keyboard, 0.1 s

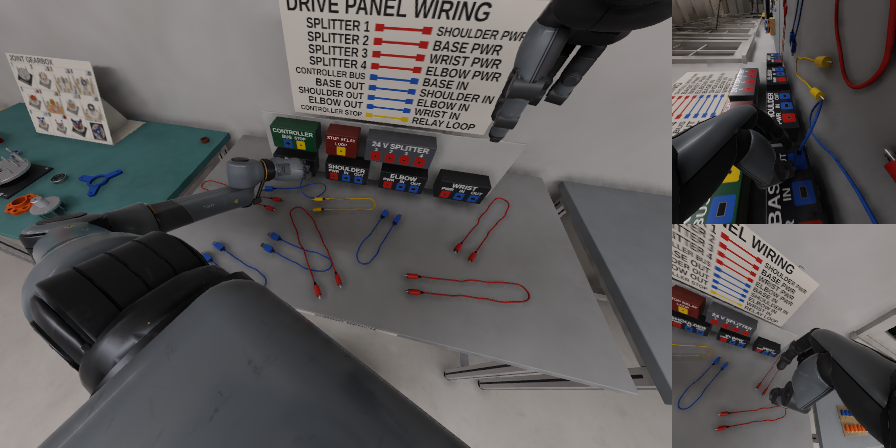R 201 139 258, 0 100 0, 58 0 82, 16, tips 17 24 124, 26 69 125, 6 44 75, -13 40 67. L -114 517 606, 22 59 78, -97 19 13, 8, tips 16 -30 122, 25 -63 124, 6 -45 64, -14 -43 56. Base. Head 35 54. Camera 583, 0 80 59, 100 0 0

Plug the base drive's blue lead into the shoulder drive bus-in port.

R> x1 L> a4 r2 s13 q6 z7 thumb 1 1 0 index 1 -1 1 middle 0 1 3 ring 0 0 2
